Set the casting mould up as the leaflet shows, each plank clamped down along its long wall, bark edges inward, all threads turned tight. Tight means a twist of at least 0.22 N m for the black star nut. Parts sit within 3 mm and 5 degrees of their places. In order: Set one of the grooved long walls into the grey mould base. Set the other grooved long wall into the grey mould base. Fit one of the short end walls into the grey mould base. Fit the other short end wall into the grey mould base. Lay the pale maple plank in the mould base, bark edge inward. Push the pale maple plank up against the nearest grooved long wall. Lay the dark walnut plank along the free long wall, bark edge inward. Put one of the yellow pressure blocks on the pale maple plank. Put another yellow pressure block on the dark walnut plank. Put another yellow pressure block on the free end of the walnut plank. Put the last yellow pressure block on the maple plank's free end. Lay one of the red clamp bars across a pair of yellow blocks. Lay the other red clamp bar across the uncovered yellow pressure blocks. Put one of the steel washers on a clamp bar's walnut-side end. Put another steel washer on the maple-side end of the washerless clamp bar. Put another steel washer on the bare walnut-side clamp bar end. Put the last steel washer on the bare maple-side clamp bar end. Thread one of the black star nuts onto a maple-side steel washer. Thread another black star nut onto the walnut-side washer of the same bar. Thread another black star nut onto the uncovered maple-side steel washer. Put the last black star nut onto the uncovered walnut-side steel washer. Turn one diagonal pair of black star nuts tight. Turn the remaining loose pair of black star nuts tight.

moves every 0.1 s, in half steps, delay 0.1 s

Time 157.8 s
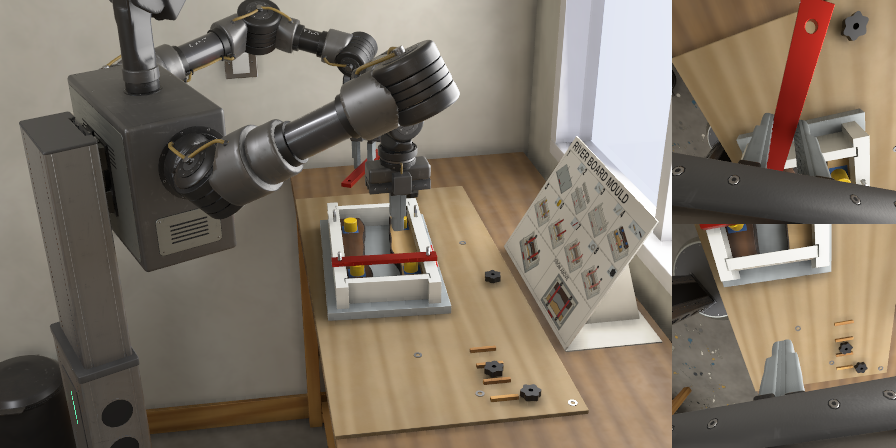C527 R525697626499600500599501516000e530608567 L512726762500600500592500460024e453637765

hold
hold
hold
hold
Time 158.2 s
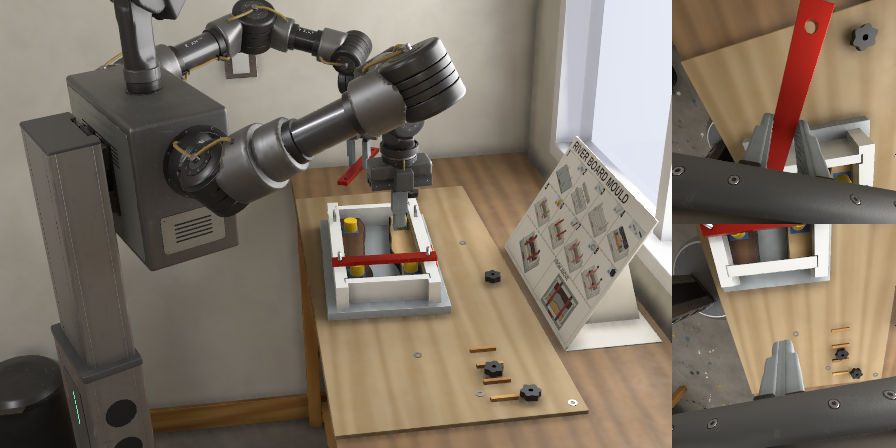C527 R526697628500600500598500518000e531608570 L510725764500600500592500462024e452637766

R498498501
hold
hold
hold
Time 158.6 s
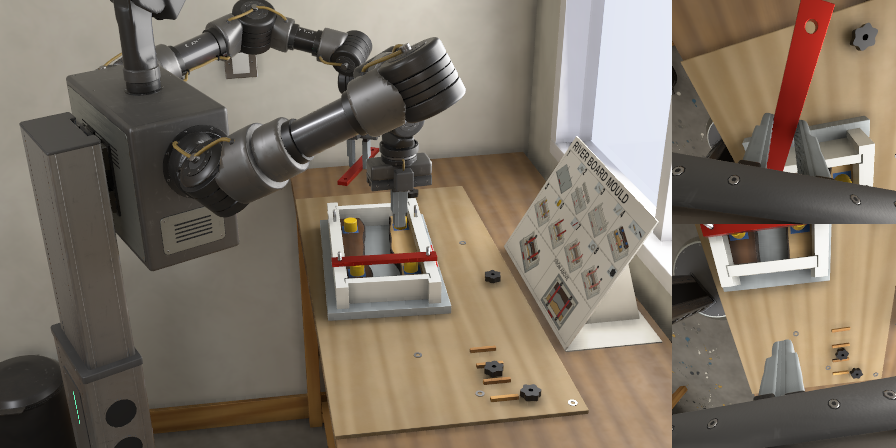C527 R526697628500600500598500518000e531608570 L510725764500600500592500462024e452637766

L511498468500518500500
L521498434500540500500
L535496398500560500500
L542496382500570500500
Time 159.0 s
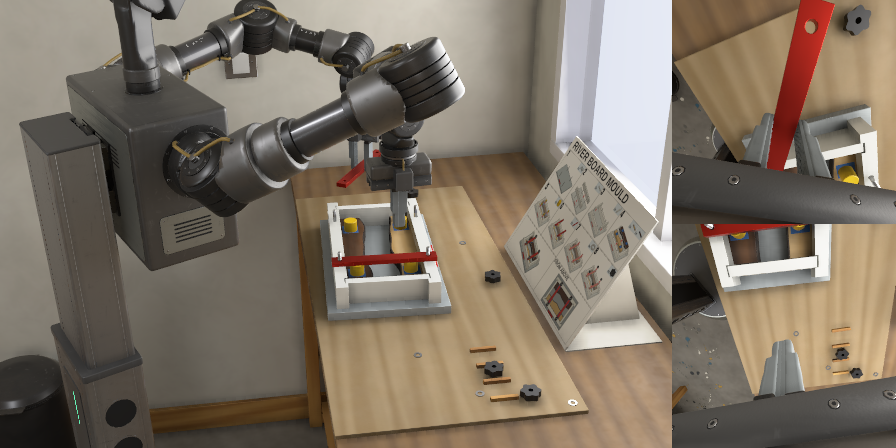C527 R526697628500600500598500518000e531608570 L511725760500600500589500455024e454636763

L544496370500576500500
L544496370500578500500
L544496370498580501500
L544496374498576501500
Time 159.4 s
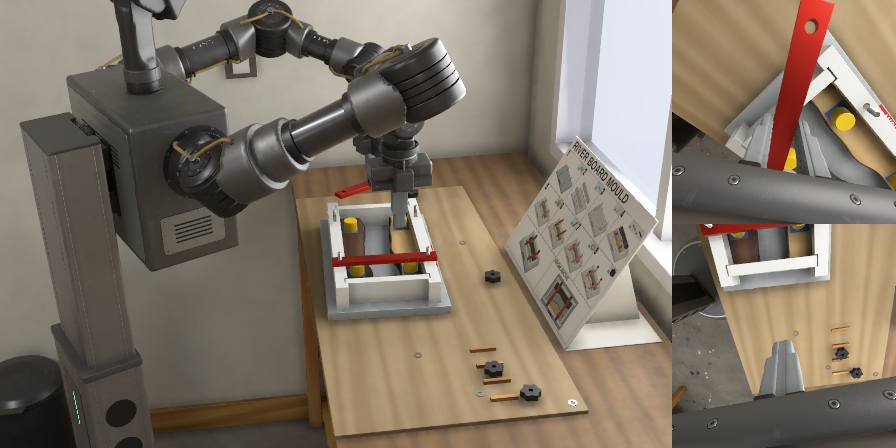C527 R526697628500600500598500518000e531608570 L520725734500600501553501415024e464634748

L537496394499564498500
L528498421499548498500
L516498456499528498500
L505498481500512500500
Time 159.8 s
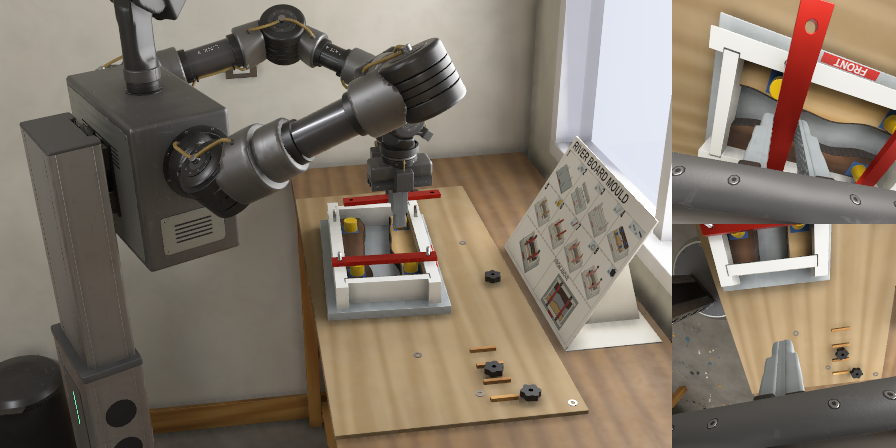C527 R526697628500600500598500518000e531608570 L528725713500600500511500401024e471633731

hold
hold
hold
hold
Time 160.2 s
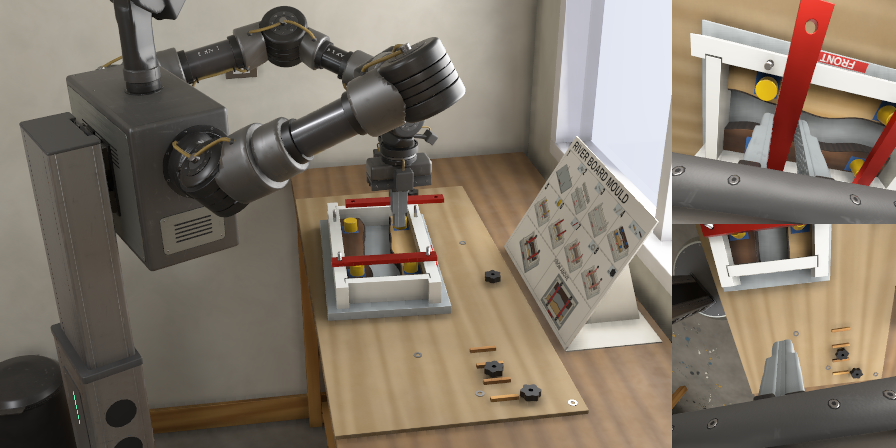C527 R526697628500600500598500518000e531608570 L528724710500600500505500400024e472633728

L476502514e486486531
L453504530
L443512538
L449518532
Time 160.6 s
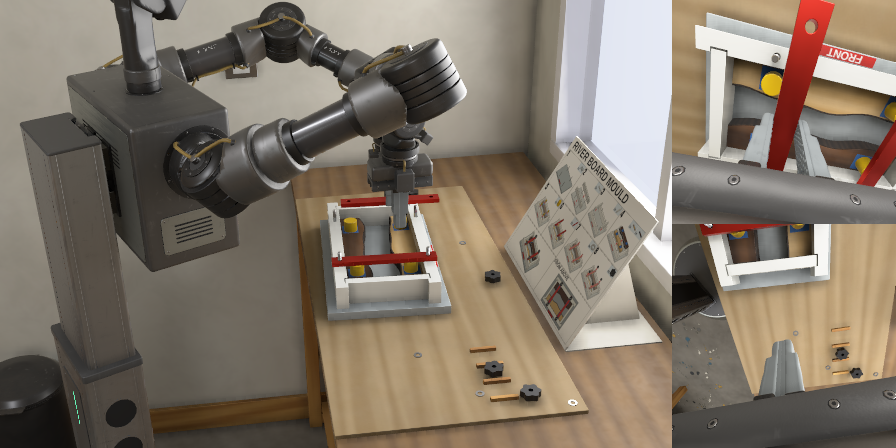C527 R526697628499600500598501518000e531608570 L524725713500600501505501400024e470631733

L469520518
L490516506
L501514497
L501512497
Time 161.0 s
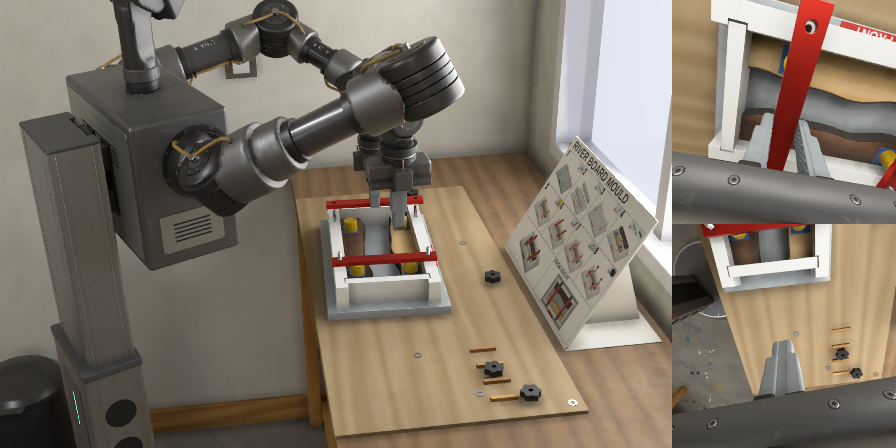C527 R526697629500600500598500518000e531608570 L518728717500600500505500400024e467632741

L500512500
L499512503
hold
hold
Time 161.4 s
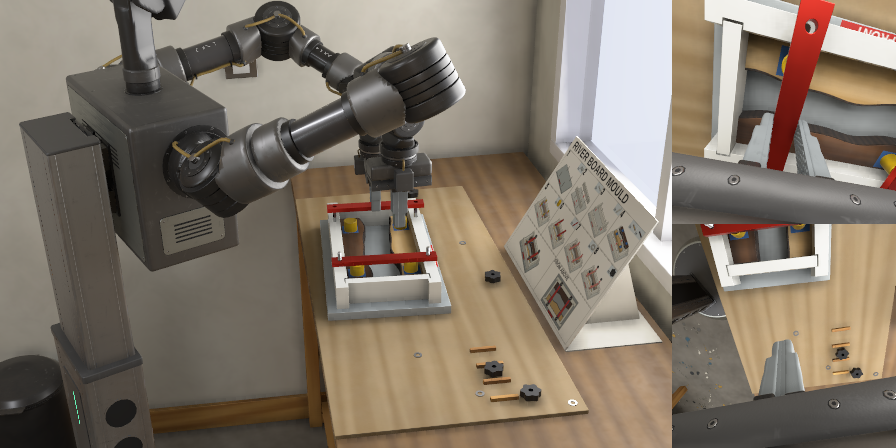C527 R526697628500600500598500518000e531608570 L518730717500600500505500400024e467634741

hold
hold
hold
L499500503
L499492503
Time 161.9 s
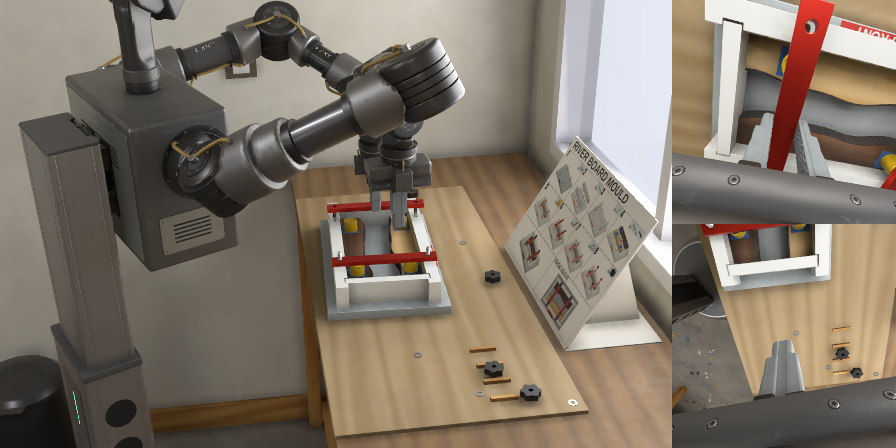C527 R526697628500600500598500518000e531608570 L518730717500600500505500400024e467634741

L499490503
hold
L497500499
L499506498
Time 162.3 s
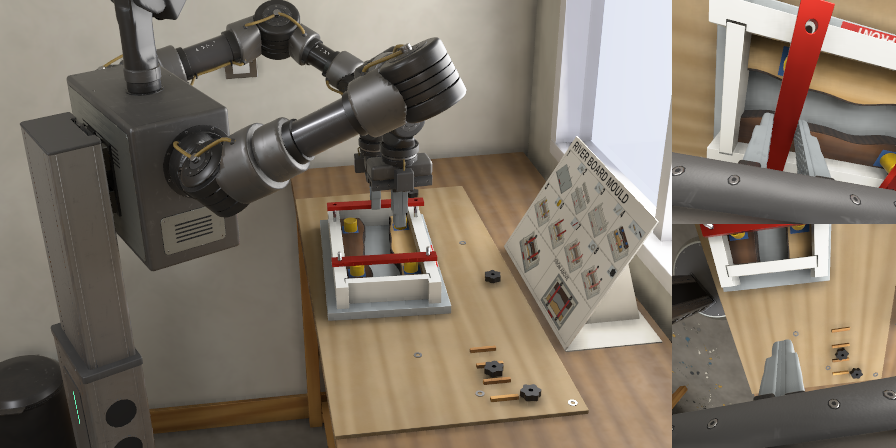C527 R526697628499600500598501518000e531608570 L518730717500600500505500400024e467633741

L500512500
L500516500
L500512500
hold
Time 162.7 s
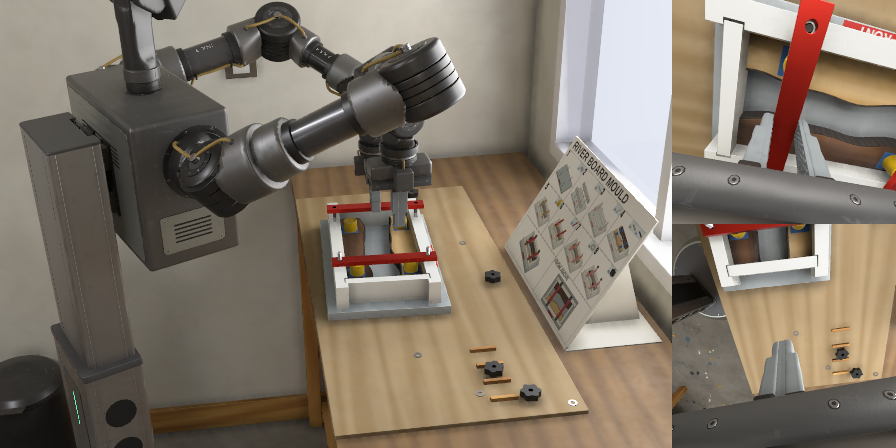C527 R526697628500600500598500518000e531608570 L518732717500600500505500400024e467634741

hold
hold
hold
L500520500
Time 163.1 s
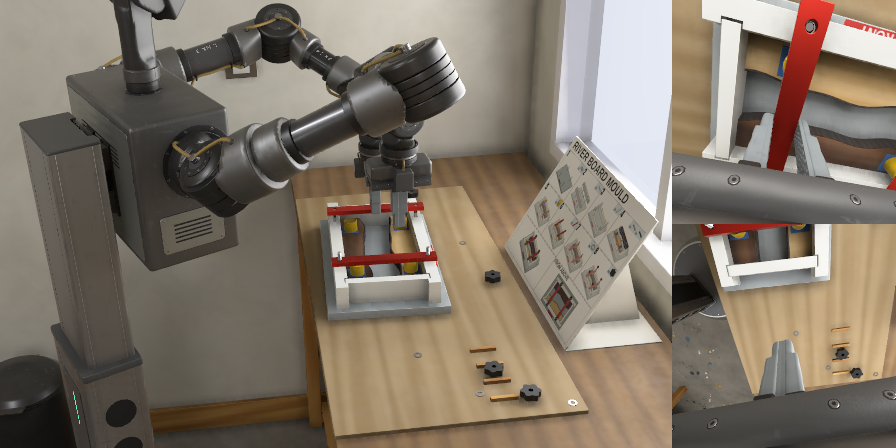C527 R526697628500600500598500518000e531608570 L518732717500600500505500400024e468635741

L500536500
L497532499
L500512500
hold
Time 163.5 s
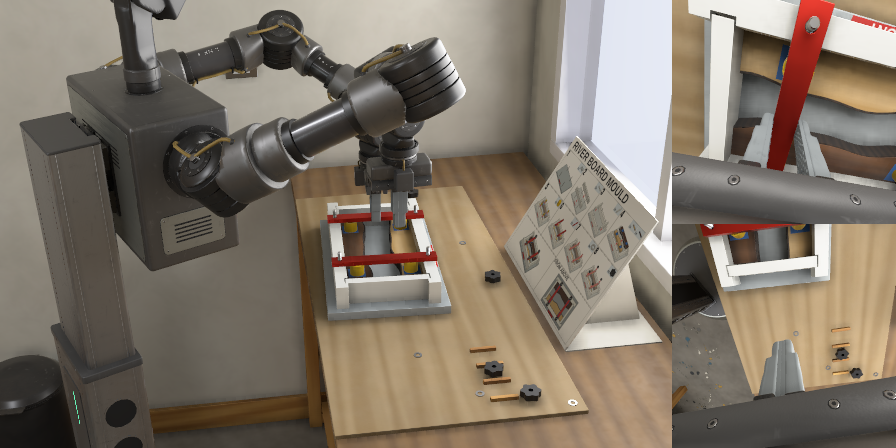C527 R526697628499600500598501518000e531608570 L518737717500600500505500400024e468638741

hold
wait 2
L500502500500500500510
L500502500500500500508
hold
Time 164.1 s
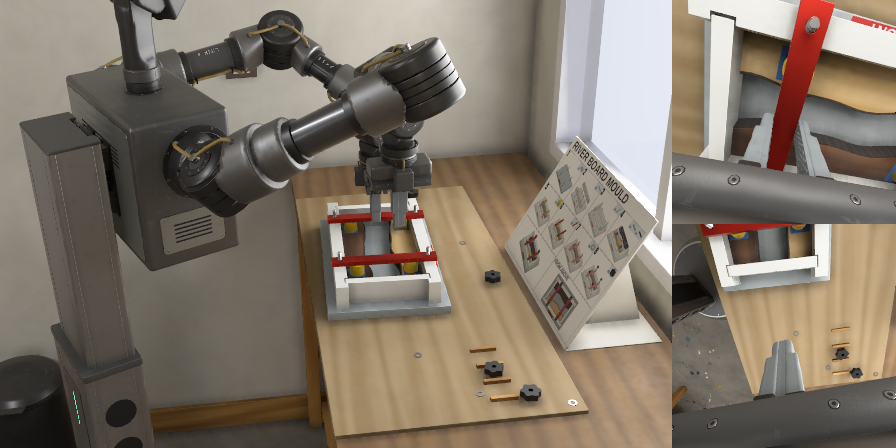C527 R526697628500600500598500518000e531608570 L518737717500600500505500400024e468639741

hold
L500500500
hold
hold
R513516478500498500526 L495470503
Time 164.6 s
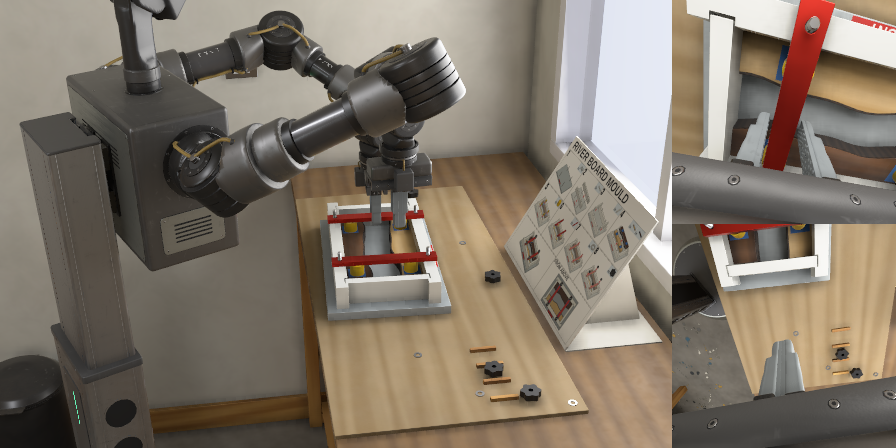C527 R526697628500600500598500518000e531608570 L518738717500600500505500400032e468639741

R528536453 L486442508
R542556426500496500500 L456428524
R550566412502494499500 L422436537
R552570407e492566416 L400444552e426440588
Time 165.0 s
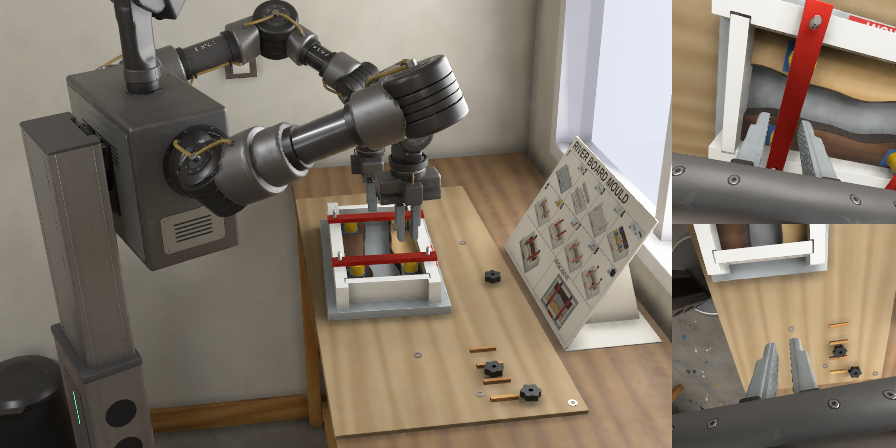C527 R531703621499600500598501519022e532614562 L515729719500600500505500400032e465632745

R553570408499494498500e488562421 L392448557e417442584
R553570408499494498500e483562429 L390450558
R556574406499494498500e480564431 L390450558
R557574404499494498500 L393450554
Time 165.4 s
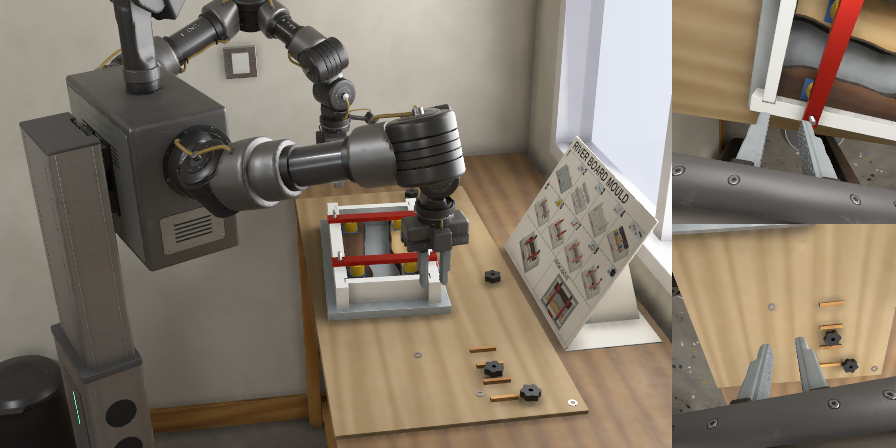C527 R541717603499600500597501523026e530627546 L495718729501600500505500400032e449621762

R559574403499494498500e477568442 L393450554
R558570405499494498500e478562450 L391450555
R554568410e478558459 L390450558
R546558424499496498500e483544471 L390452558
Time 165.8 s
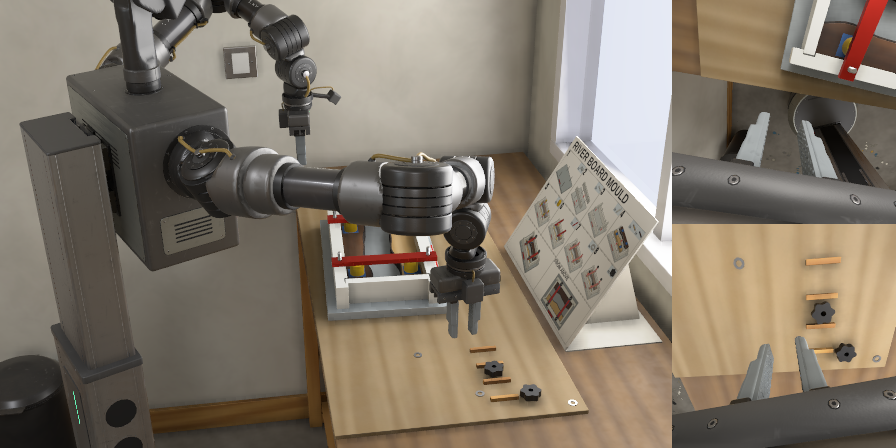C527 R553732584499600500596501527026e526640535 L474708740501600500505500400032e429613775

R537544441499496498500e489534481 L394452556
R522524466e494518490 L409458547
Re498510497 L431470536
L461484521
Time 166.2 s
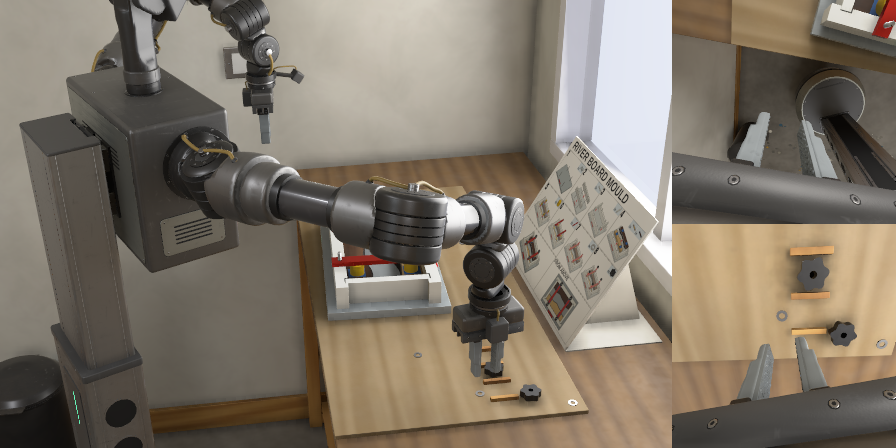C527 R560741571499600500596501530026e523647530 L454699750501600500505500400032e405609783

L486494508
R503500501
hold
hold
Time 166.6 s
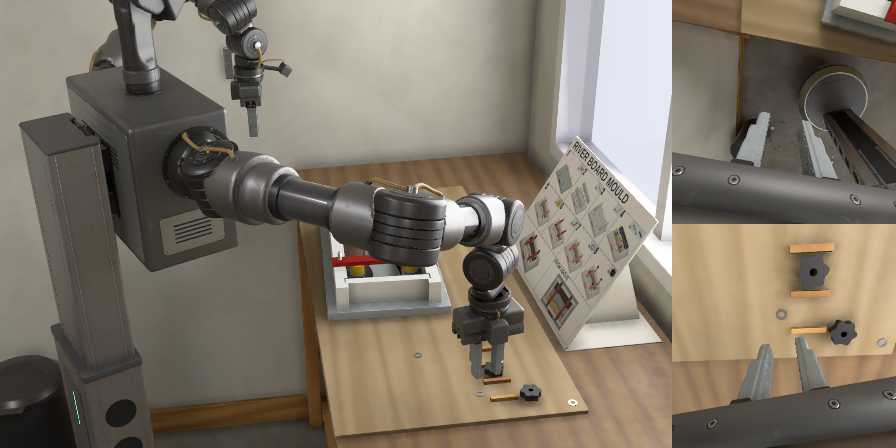C527 R560741571500600500596500529026e523647530 L449697753500600500505500400032e399609784

R495518512502500499500
R493536523e513516513
R493556527e517530518
R496564525e519536521
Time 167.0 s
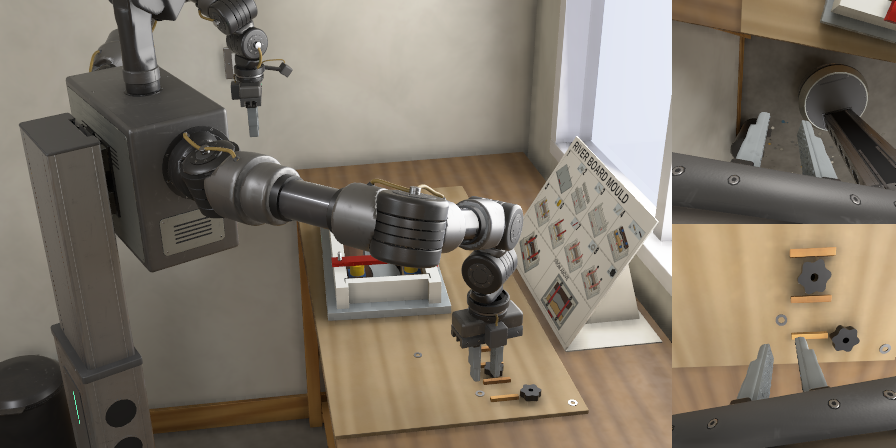C527 R559744573500600500596500529026e524649531 L449697753500600500505500400032e399609784

R497558515
R497540506
R498518501
hold
